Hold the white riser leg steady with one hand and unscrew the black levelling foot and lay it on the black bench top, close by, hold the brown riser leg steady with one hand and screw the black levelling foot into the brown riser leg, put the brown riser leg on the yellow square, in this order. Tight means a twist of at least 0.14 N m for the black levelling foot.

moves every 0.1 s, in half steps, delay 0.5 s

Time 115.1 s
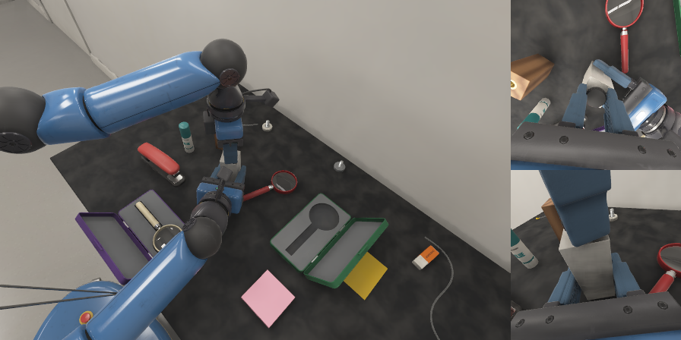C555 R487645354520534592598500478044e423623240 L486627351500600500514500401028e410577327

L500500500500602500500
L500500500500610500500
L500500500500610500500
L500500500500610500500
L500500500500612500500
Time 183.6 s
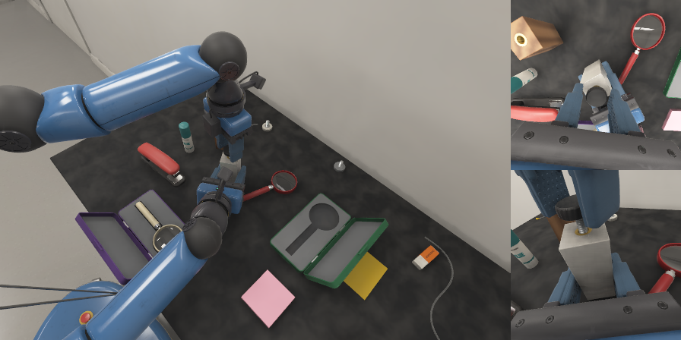C555 R487645354520534592598500478044e423623240 L486624351500600500554500416038e411577327

L500500502500474500500
L500500502500430500500
L500498502500400500500
L500498502500390500500
L500498502500388500500
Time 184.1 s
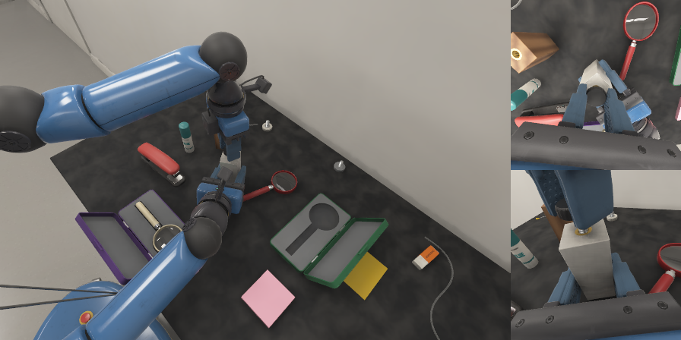C555 R487645354520534592598500478044e423623240 L486624350500600500546500411028e411577327

L500496502500388500500
L500496500500388500500
L500496500500388500500
L500496500500390500500
L500496502500390500500
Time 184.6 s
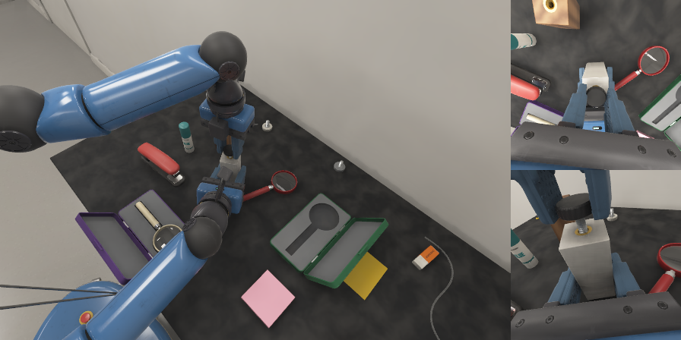C555 R487645354520534592598500478044e423623240 L486624350500600500595500468028e411577327

L500496502500388500500
L500496502500388500500
L500496500500388500500
L500496500500388500500
L500496502500390500500
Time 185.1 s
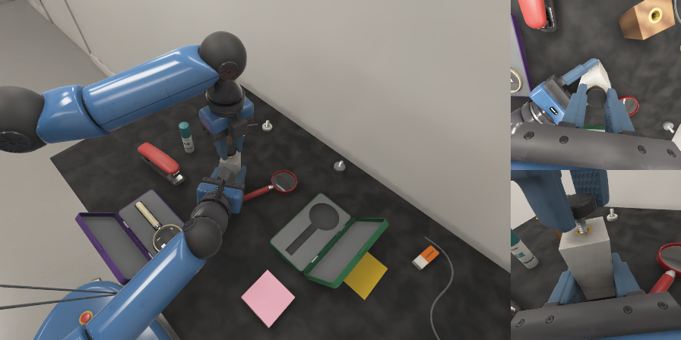C555 R487645354520534592598500479044e423623240 L486624350500600500574500567028e411577327

L500494502500390500500
L500494502500388500500
L500496500500388500500
L500496500500390500500
L500496500500390500500
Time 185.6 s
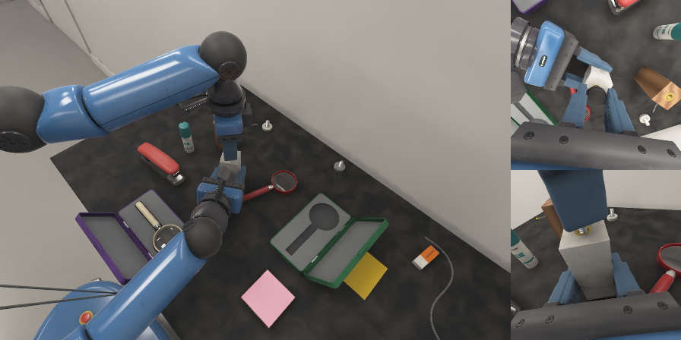C555 R487645354520534592598500479044e423623240 L486624350500600500477500597028e411577327

L500496500500388500500
L500496502500388500500
L500496502500388500500
L500496500500390500500
L500496500502390500500
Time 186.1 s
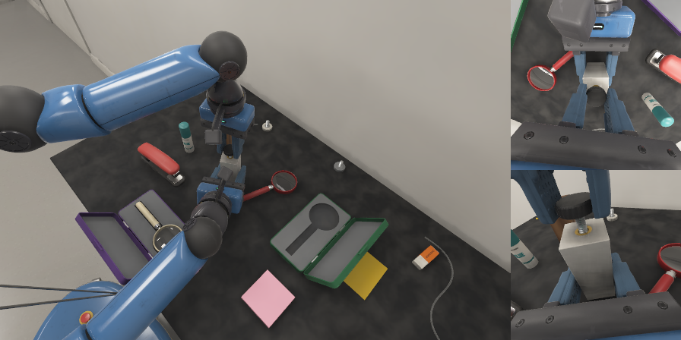C555 R487645354520534592598500479044e423623240 L486624351500600500404500528028e411577327

L500496500500388500500
L498496500500388500500
L498496502500388500500
L500496500500414500500
L500496500500460500500
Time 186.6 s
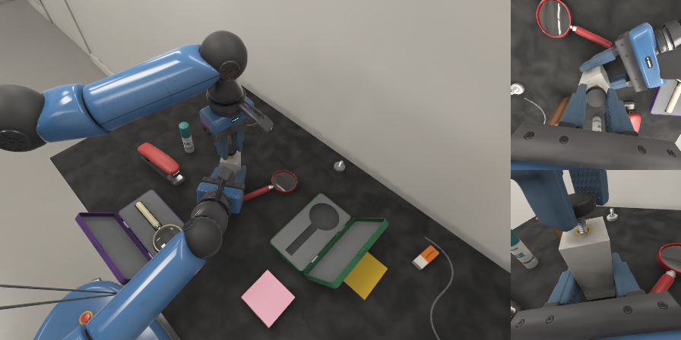C555 R487645354520534592598500479044e423623240 L486624351500600500429500430028e411577327

L500496500502490500500
hold
L498496500500500500500
L498496502500500500515
L500496502500500500510
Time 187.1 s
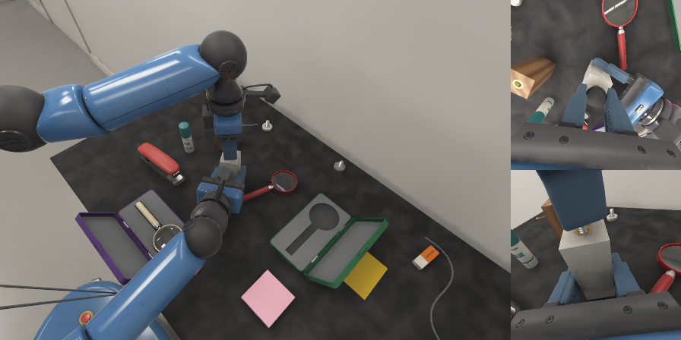C555 R487645354520534592598500478044e423623240 L486624351500600500512500401028e411577327

hold
hold
hold
L498500498
L498500498500526500500
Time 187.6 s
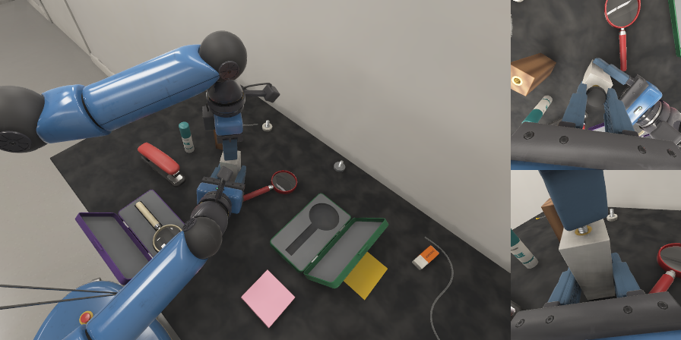C555 R487645354520534592598500478044e423623240 L486624351500600500513500401028e411577327

L500502498500570500500
L500502500500600500500
L500500500500610500500
L500500500500612500500
L500500500500612500500
